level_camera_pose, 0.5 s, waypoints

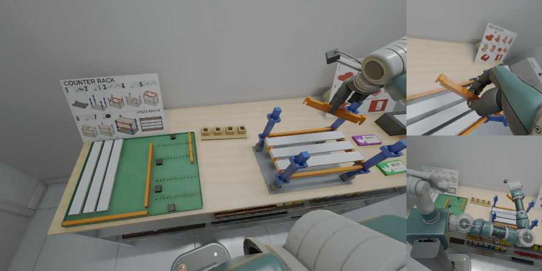R 428 360 396, -3 100 -4, 63 5 78, 7, tips 14 35 124, 23 56 125, 7 57 125, -10 43 56, -22 41 51. Base. Head -19 52. Camera 1535, 0 79 62, 100 0 0
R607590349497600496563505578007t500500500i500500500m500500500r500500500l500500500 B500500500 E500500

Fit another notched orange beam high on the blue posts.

R641590346497600499596503528000t502519493i499488495m499492496
